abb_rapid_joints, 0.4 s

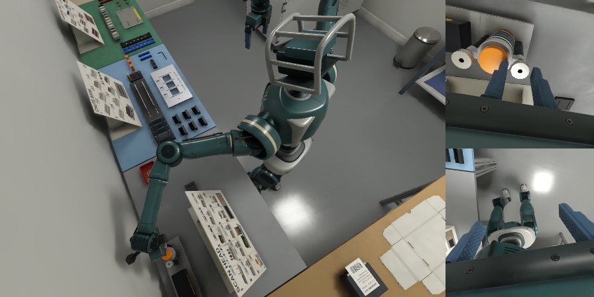R joints 153 35 -111 102 -38 99 -118, 324 -139 1352, 0 0 -100, 0 -100 0, 110. L joints 98 48 96 74 81 80 126, 107 736 1030, 0 0 -100, 92 -40 0, 34. Torso joints 489. Base. Camera -145 578 2004, 32 -31 -90, -75 -66 -5
T_ROB_R: MoveAbsJ [153.3,35.2,-110.5,102.5,-37.5,99.1,-118.0], vmax, fine, tool0;
T_ROB_R: g_MoveTo 110.0;
T_ROB_L: MoveAbsJ [98.4,48.0,96.3,74.1,81.2,79.7,125.7], vmax, fine, tool0;
T_ROB_L: g_MoveTo 34.2;
Set_torso [488.5];
Set_base [0.0,0.0,0.0];

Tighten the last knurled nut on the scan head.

T_ROB_R: MoveAbsJ [153.3,35.3,-110.6,102.5,-37.6,99.1,-118.0], vmax, fine, tool0;
T_ROB_L: MoveAbsJ [101.0,48.3,96.8,73.7,78.6,78.0,71.4], vmax, fine, tool0;
T_ROB_L: g_MoveTo 19.2;
